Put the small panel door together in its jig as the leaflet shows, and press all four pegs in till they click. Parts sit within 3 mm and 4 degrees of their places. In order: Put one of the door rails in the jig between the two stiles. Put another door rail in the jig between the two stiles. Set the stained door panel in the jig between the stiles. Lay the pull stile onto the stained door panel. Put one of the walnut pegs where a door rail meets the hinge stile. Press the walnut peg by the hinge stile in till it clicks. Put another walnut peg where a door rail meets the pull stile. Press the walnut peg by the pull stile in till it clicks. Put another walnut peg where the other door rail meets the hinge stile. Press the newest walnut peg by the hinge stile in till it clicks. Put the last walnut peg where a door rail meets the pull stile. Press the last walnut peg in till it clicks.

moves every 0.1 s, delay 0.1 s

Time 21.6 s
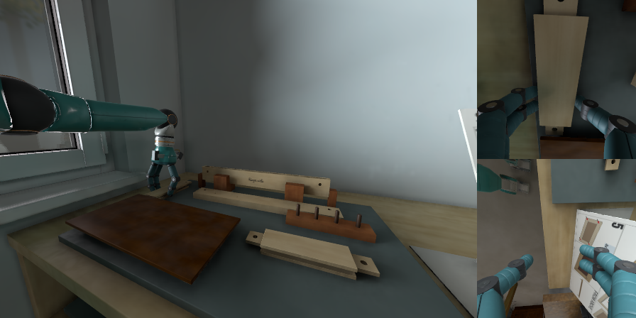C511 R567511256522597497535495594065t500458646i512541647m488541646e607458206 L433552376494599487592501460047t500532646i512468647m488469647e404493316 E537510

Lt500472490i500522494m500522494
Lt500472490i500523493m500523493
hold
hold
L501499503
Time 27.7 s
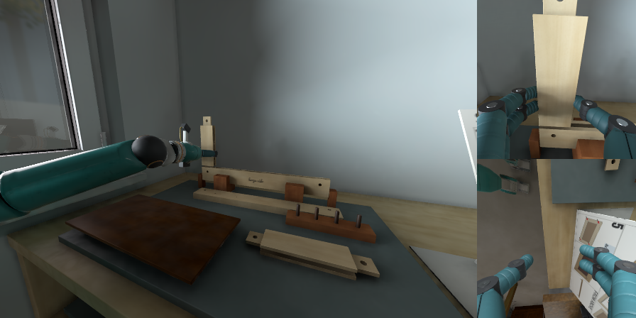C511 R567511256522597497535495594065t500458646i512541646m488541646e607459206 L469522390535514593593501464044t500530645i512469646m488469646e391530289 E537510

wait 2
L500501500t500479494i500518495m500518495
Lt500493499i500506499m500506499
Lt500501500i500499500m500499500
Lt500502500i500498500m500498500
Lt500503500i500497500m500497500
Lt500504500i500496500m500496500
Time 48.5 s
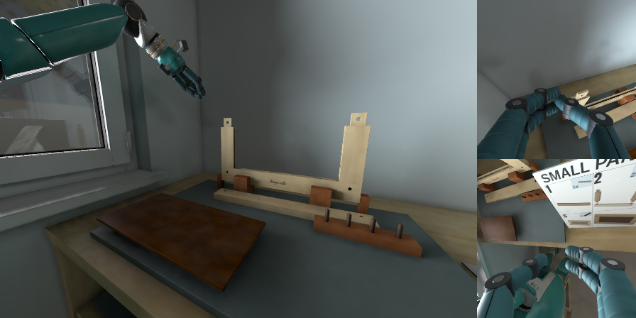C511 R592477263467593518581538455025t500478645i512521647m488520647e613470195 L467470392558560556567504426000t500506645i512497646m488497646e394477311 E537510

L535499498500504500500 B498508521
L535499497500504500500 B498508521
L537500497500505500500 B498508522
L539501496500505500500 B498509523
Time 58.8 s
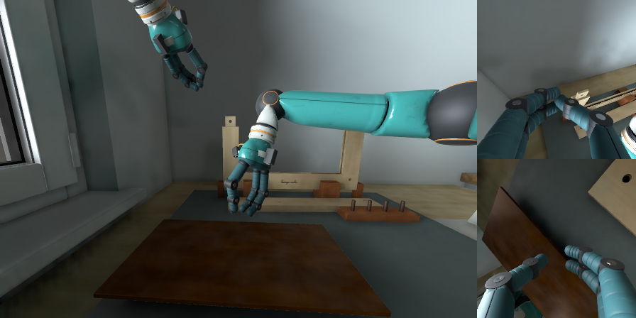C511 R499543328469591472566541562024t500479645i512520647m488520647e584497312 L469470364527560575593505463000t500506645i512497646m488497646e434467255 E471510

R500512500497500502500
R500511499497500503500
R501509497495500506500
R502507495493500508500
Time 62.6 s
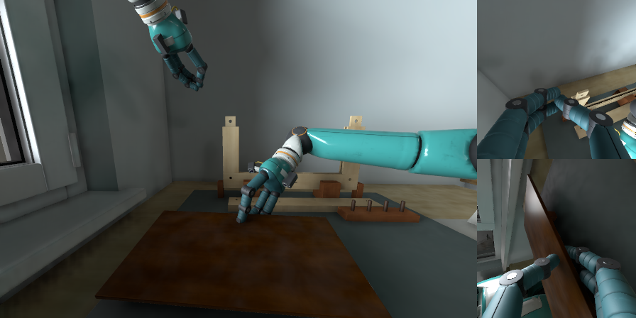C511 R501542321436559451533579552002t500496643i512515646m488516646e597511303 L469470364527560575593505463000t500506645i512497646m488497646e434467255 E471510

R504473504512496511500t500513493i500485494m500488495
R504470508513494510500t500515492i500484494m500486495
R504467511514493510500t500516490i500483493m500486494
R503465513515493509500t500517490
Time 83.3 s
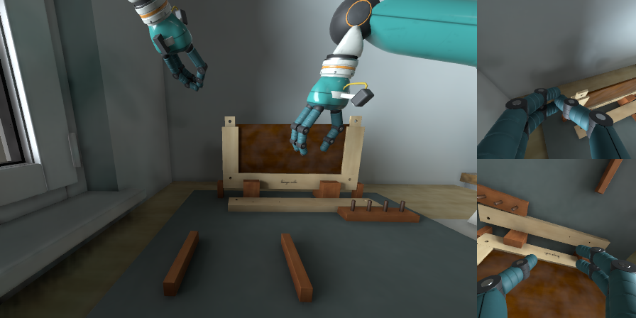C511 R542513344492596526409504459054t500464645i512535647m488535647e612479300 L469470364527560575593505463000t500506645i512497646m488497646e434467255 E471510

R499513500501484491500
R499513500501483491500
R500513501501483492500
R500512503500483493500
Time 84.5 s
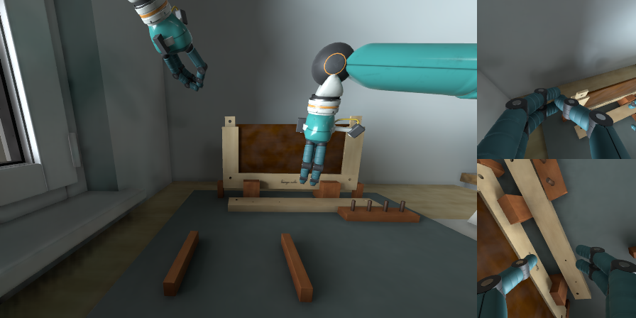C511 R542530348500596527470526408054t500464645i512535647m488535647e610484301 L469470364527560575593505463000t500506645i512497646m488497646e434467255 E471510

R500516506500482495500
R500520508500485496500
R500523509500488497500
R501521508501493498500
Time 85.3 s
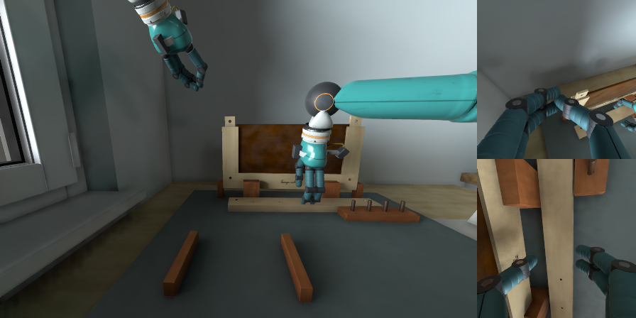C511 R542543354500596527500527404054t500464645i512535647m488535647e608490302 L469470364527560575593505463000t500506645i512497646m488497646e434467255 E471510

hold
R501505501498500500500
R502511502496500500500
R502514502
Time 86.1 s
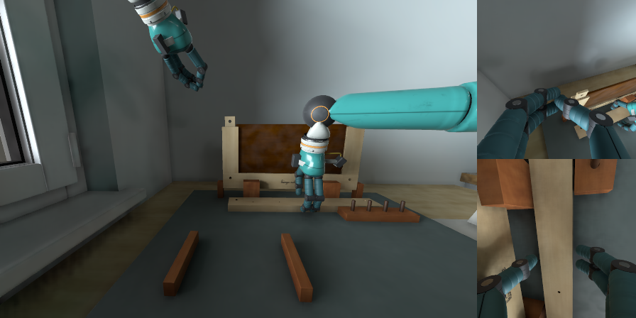C511 R543550354500597523500523403054t500464645i512535647m488535647e607493302 L469470364527560575593505463000t500506645i512497646m488497646e434467255 E471510

hold
R499500500t500504500i500496500m500496500
Rt500505500i500495500m500495500
Ri500495500m500495500
Rt500505500i500495500m500495500
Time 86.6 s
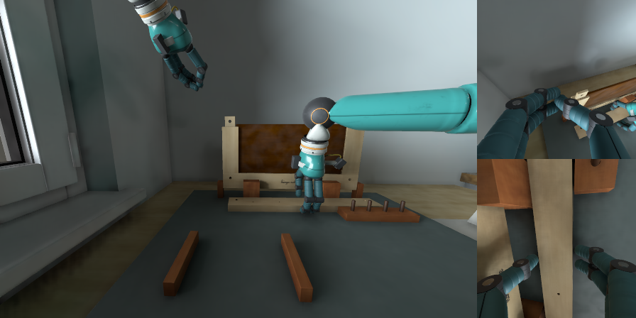C511 R543551354500597523500523403049t500466645i512533647m488533647e607493302 L469470364527560575593505463000t500506645i512497646m488497646e434467255 E471510

Rt500505500i500495500m500495500
Rt500505500i500495500m500495500
Rt500505500i500501500m500500499
Rt500505500i500501500m500501500
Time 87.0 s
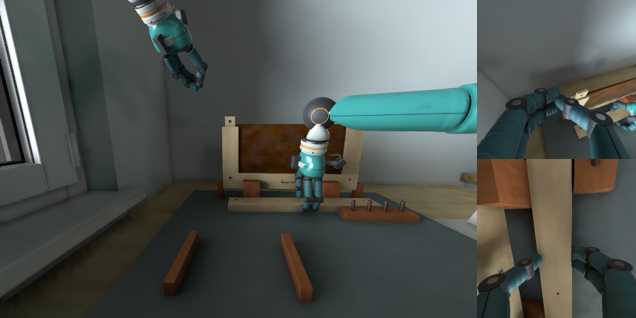C511 R543551354500597523500523403039t500472645i512528647m488528647e607493302 L469470364527560575593505463000t500506645i512497646m488497646e434467255 E471510

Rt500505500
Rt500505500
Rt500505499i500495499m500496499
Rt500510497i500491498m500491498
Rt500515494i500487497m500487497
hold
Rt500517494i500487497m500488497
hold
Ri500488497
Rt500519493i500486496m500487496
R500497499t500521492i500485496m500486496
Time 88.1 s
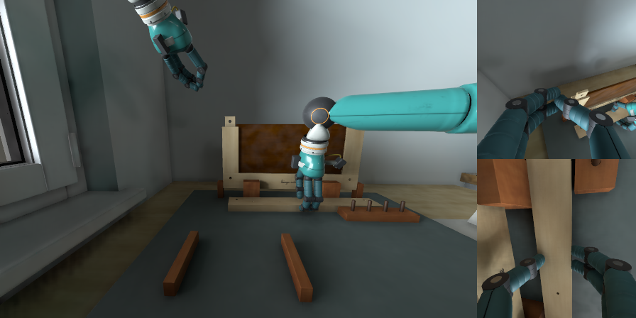C511 R543550354500597523500523403035t500475646i512527646m488527646e607493302 L469470364527560575593505463000t500506645i512497646m488497646e434468255 E471510

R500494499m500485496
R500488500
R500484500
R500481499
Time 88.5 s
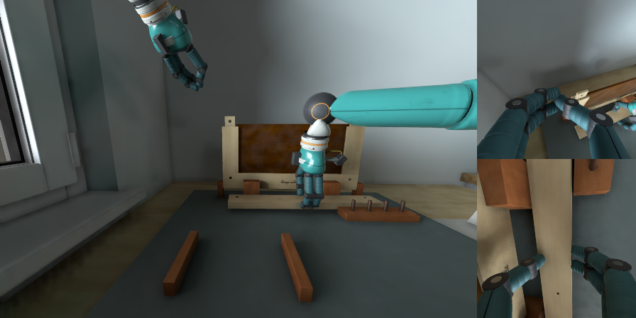C511 R543547354500597523500523403034t500475646i512527646m488527646e607492302 L469470364527560575593505463000t500506645i512497646m488497646e434467255 E471510

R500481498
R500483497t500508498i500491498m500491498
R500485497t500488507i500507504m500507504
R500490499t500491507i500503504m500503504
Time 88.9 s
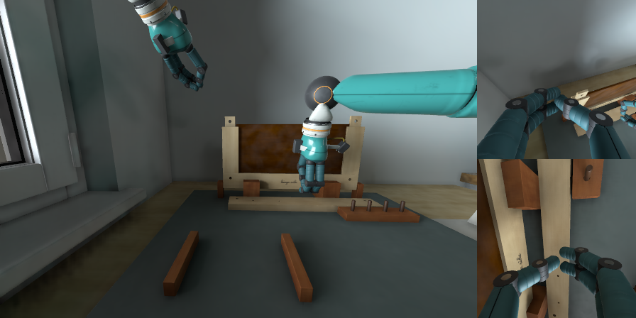C511 R543539353500597523500523403000t500495640i512512643m488512643e608488302 L469470364527560575593505463000t500506645i512497646m488497646e434467255 E471510

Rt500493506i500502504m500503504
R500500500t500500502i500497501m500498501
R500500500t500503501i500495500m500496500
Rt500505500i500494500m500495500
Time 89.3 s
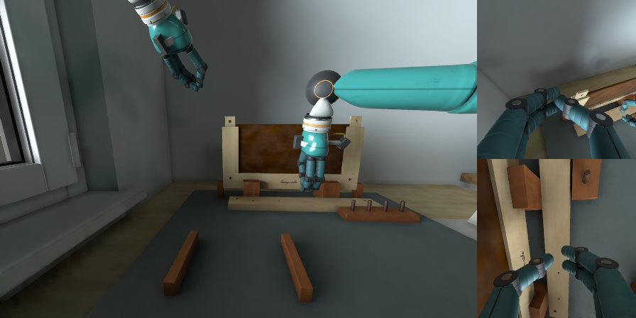C511 R543538353500597523500523403010t500488645i512514647m488515647e608487302 L469470364527560575593505463000t500506645i512497646m488497646e434467255 E471510

Rt500505500i500495500m500495500
Rt500505500i500495500m500495500
Rt500493500i500505500m500504500
R500502501t500483500i500514500m500513500
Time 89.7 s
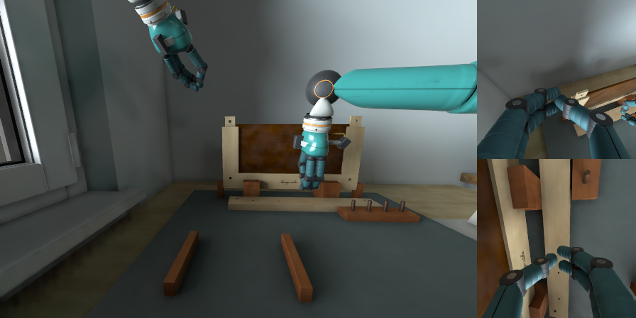C511 R543538353500597523500523403000t500493646i512509647m488510647e608487302 L469470364527560575593505463000t500506645i512497646m488497646e434467255 E471510

R500504501t500476500i500522500m500522500
R500506501t500480500i500519500
R500507501500501500500t500488500m500512500
R500507501
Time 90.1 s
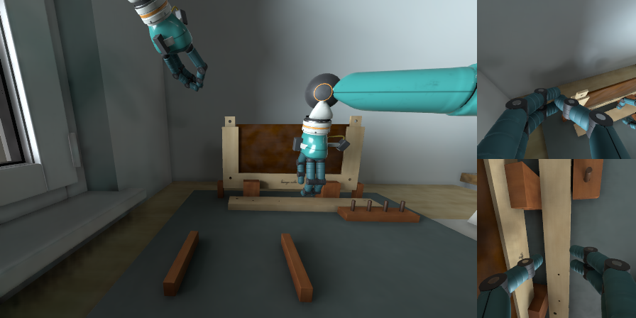C511 R543540353500597523499523403045t500468646i512530647m488530647e608488303 L469470364527560575593505463000t500506645i512497646m488497646e434467255 E471510

R500507501500501500500
R500508502
R500508502
R500507501500501500500
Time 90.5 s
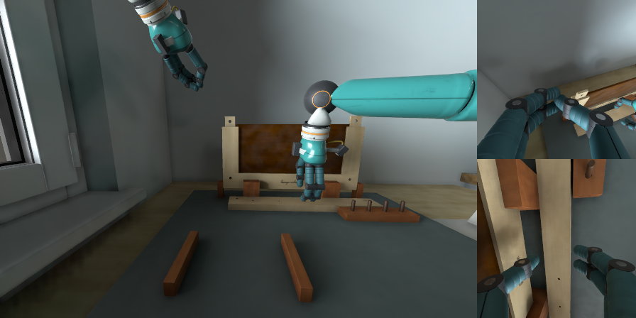C511 R543543354500597523498523403048t500467646i512532647m488532647e607490303 L469470364527560575593505463000t500506645i512497646m488497646e434467255 E471510

R500506501
R500505501
R500503501
hold
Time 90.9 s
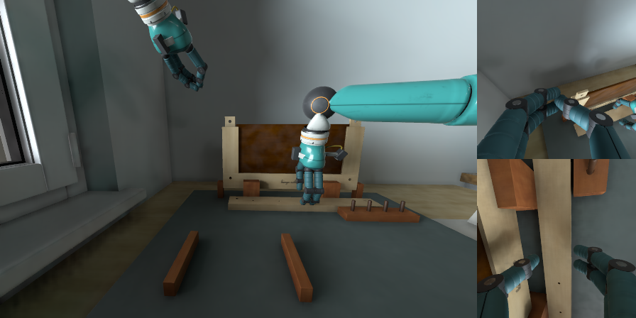C511 R543545354500597523498523403048t500467646i512532647m488532647e607491303 L469470364527560575593505463000t500506645i512497646m488497646e434467255 E471510

hold
R500501500
R500504500
R500508500
R500510501
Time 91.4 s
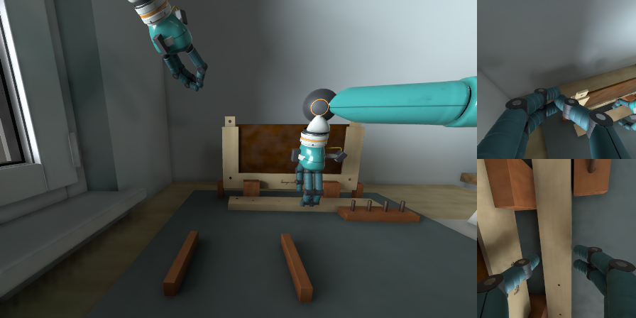C511 R543547354500597523498523403048t500467646i512532647m488532647e607491303 L469470364527560575593505463000t500506645i512497646m488497646e434467255 E471510

R500510501
R500509500
R500506500
R500503500
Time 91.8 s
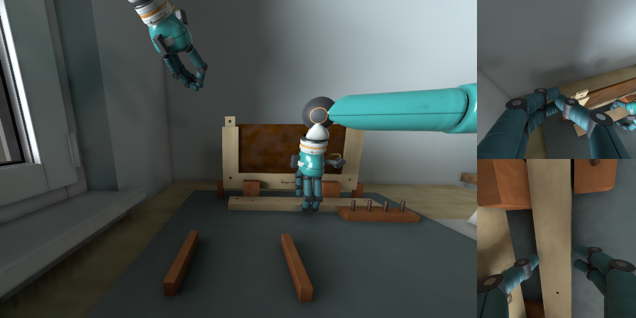C511 R543551355500597523498523403048t500467646i512532647m488532647e607493302 L469470364527560575593505463000t500506645i512497646m488497646e434467255 E471510

hold
Rt500501500i500495500m500496500
Ri500494500m500495500
Rm500495500
Ri500494500m500495500
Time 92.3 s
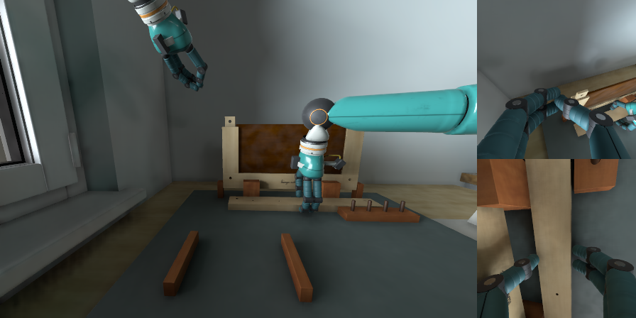C511 R543551355500597523498523403045t500467646i512528647m488529647e607494302 L469470364527560575593505463000t500506645i512497646m488497646e434467255 E471510

Ri500499500m500495500
Rt500504499i500497499m500498499
Rt500508498i500494498m500495498
Rt500509498i500493498m500495498
Rt500508498i500493498m500494498
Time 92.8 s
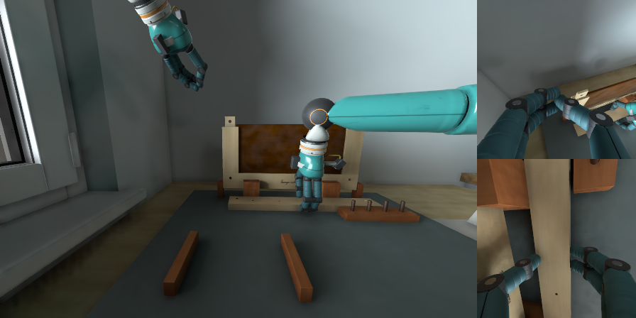C511 R543551355500597523498523403036t500472644i512526646m488526646e607493302 L469470364527560575593505463000t500506645i512497646m488497646e434467255 E471510

Rt500507499i500492498m500493499
Rt500508499i500491498m500492499
Rt500509498
R500498500t500510498i500490498m500491498
R500495499t500512497i500489498m500490498
R499490499t500513496i500489497m500489497
R500486499t500515496i500488497m500489497
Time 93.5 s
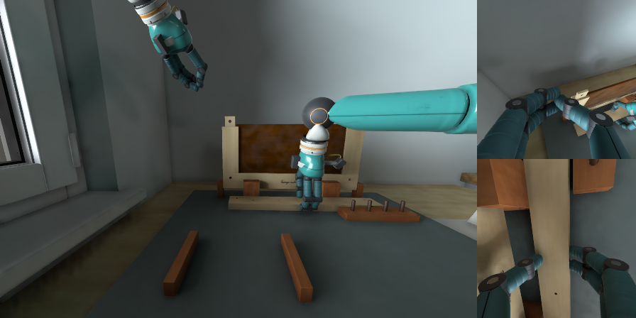C511 R543550354500597523498523403035t500472645i512524647m488524646e607493302 L469470364527560575593505463000t500506645i512497646m488497646e434467255 E471510

R500482499
R500481498
R500480497
R500481496
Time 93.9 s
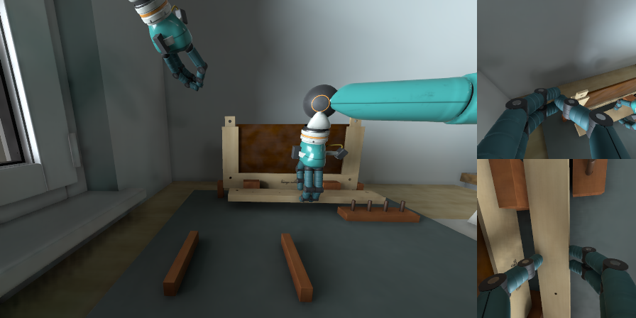C511 R543542354500597523498523403035t500472645i512524647m488524646e607489303 L469470364527560575593505463000t500506645i512497646m488497646e434467255 E471510

R500483497
R500487498
R499493499
hold
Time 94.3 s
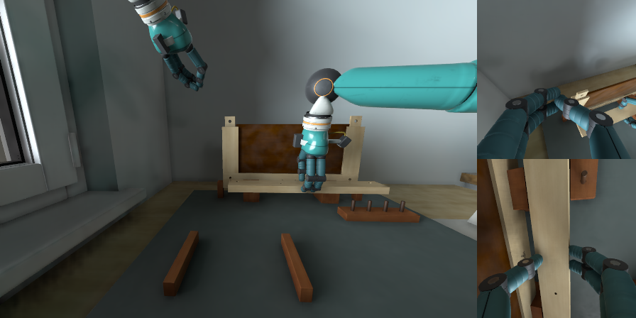C511 R543536353500597523498523403035t500472645i512524647m488524646e608487303 L469470364527560575593505463000t500506645i512497646m488497646e434467255 E471510

hold
hold
R500497494
R500495487
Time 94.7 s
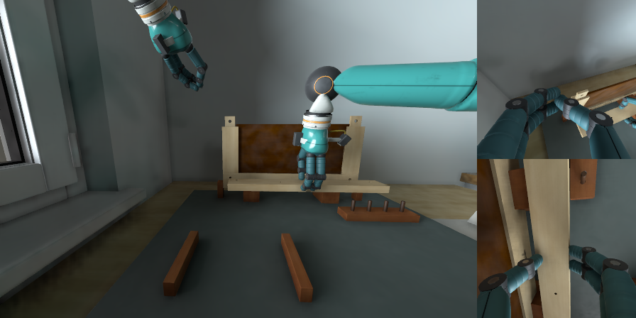C511 R543536352500597523498523403035t500472645i512524647m488524646e608486302 L469470364527560575593505463000t500506645i512497646m488497646e434467255 E471510

R500492478500502500500t500516495m500489497
R500489471500504501500
R499489468500508502500
R500490468500512503500
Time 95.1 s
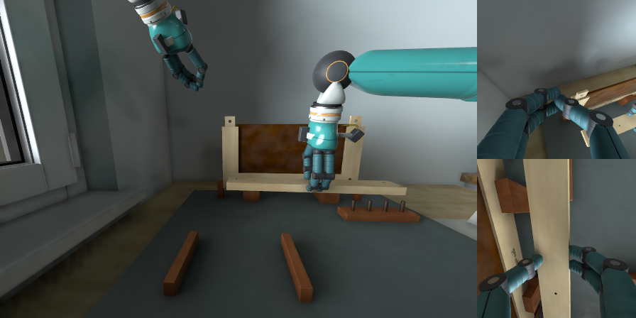C511 R543532340500597523491523403035t500472645i512524647m488524646e612483300 L469470364527560575593505463000t500506645i512497646m488497646e434467255 E471510

R500492470500516504500
R500493474499518504500
R499495475499519504500
R500495476500519504500
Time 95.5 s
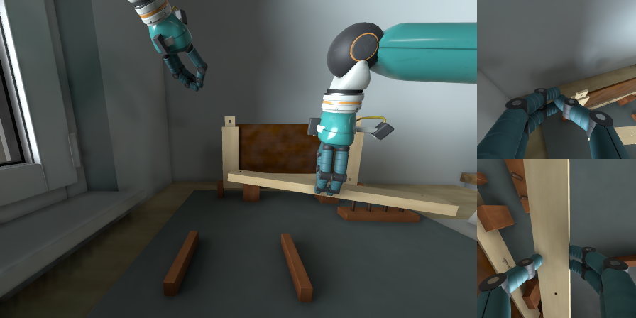C511 R543529328500597523465521409035t500472645i512524647m488524646e615480297 L469470364527560575593505463000t500506645i512497646m488497646e434467255 E471510

R500496476500519505500
R500496477500519505500
R500497479500519504500
R500497482500519504500
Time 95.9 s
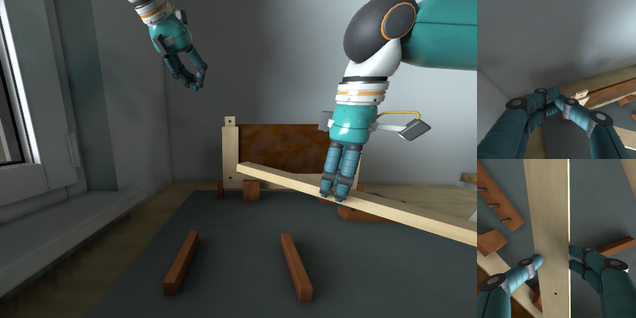C511 R543528319500597523442519421035t500472645i512524647m488524646e616478296 L469470364527560575593505463000t500506645i512497646m488497646e434467255 E471510

R500497485500518505500
R500497488500519505500
R501498489500519504500
R500498490499519504500
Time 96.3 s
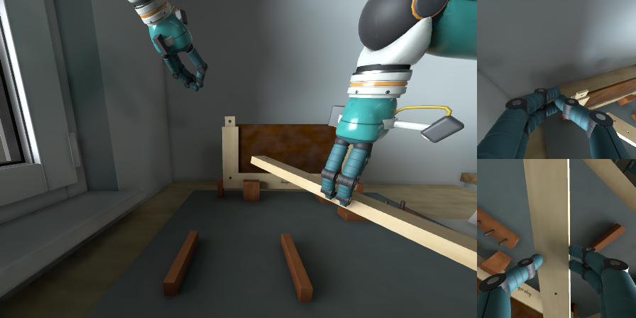C511 R543527312500597523419514443035t500472645i512524647m488524646e617477295 L469470364527560575593505463000t500506645i512497646m488497646e434467255 E471510

R500498492500519505500
R500498493500518505500
R501499493500518504500
R500498494500519504500
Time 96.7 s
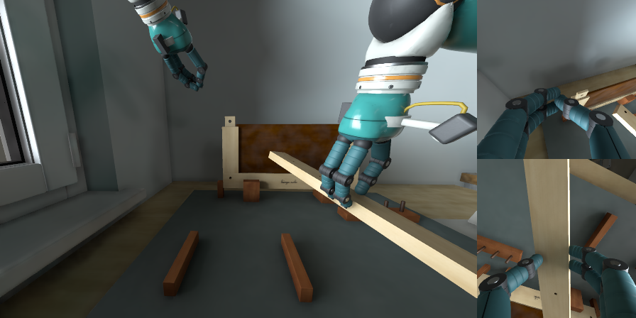C511 R543526310500597522407508465035t500472645i512524647m488524646e618476295 L469470364527560575593505463000t500506645i512497646m488497646e434467255 E471510

R499498497500519505500
R500498499500519505500
R501497500500519504500
R500497501500519504500
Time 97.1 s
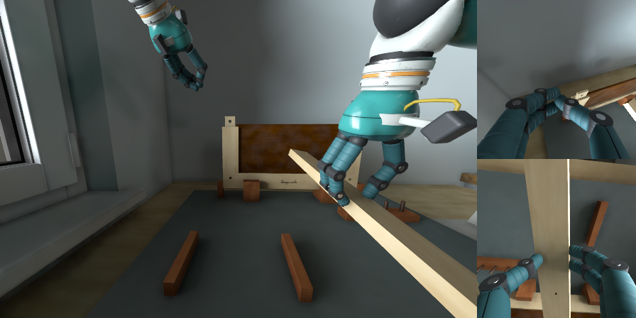C511 R543526308500598522400501497035t500472645i512524647m488524646e618476295 L469470364527560575593505463000t500506645i512497646m488497646e434467255 E471510

R499497503500518504500
R500496503501518504500
R501496504501519504500
R501496505500519505500
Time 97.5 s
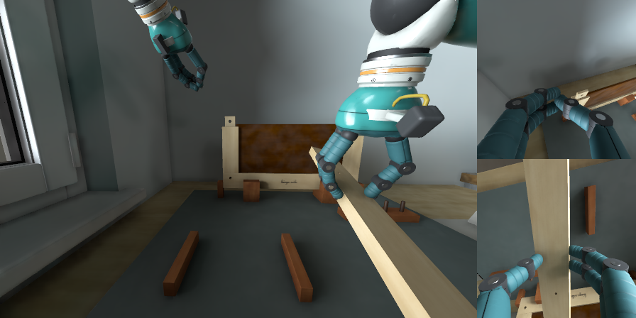C511 R543524310501597523403495525035t500472645i512524647m488524646e617475295 L469470364527560575593505463000t500506645i512497646m488497646e434467255 E471510

R500495506500519505500
R500495507500519504500
R500495507500518504500
R500494507501518504500
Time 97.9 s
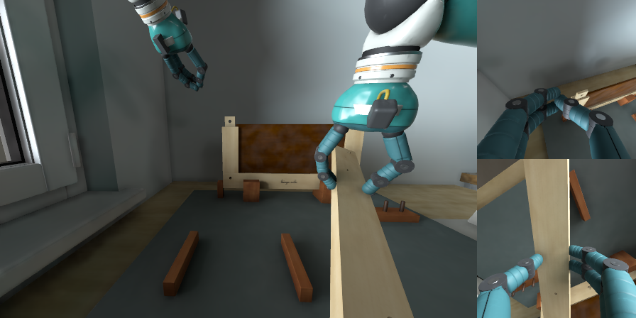C511 R543523313500598522415489551035t500472645i512524647m488524646e617475295 L469470364527560575593505463000t500506645i512497646m488497646e434467255 E471510

R500493509503519505500
R500492510505518505500
R501491511507517504500
R500490513509516504500
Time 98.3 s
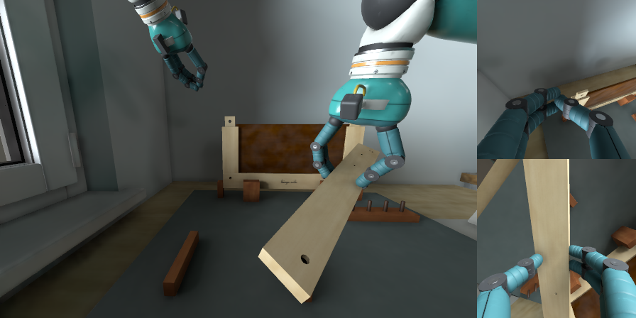C511 R544519317500596528433479571035t500472645i512524647m488524646e617474295 L469470364527560575593505463000t500506645i512497646m488497646e434467255 E471510

R500490514511515505500
R500489516511515506500
R500488517511515506500
R500487517511515507500
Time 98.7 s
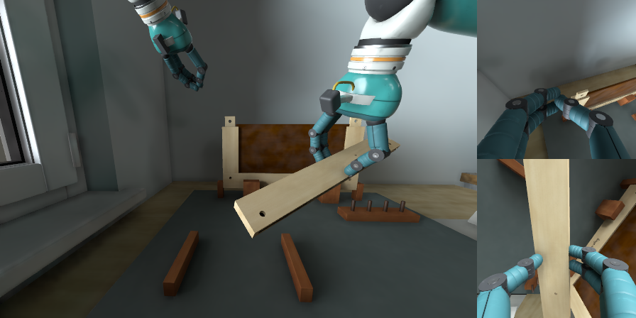C511 R543515323501591541450465579035t500472645i512524647m488524646e617473295 L469470364527560575593505463000t500506645i512497646m488497646e434467255 E471510

R500487517511515508500
R500487517511514508500
R499486517510513508500
R499485517511513509500
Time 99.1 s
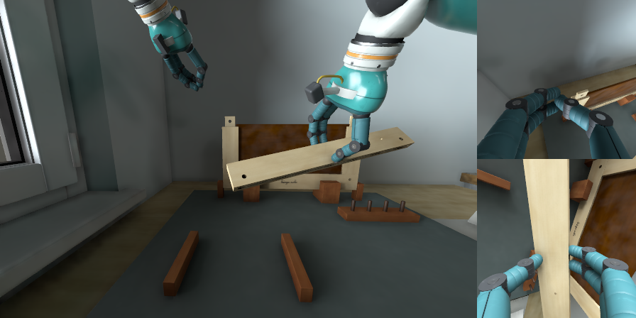C511 R543509332501583556476446580035t500472645i512524647m488524646e616473296 L469470364527560575593505463000t500506645i512497646m488497646e434467255 E471510

R499483517512513509500
R499481516513511509500
R498477515514508507500
R498473515514506505500
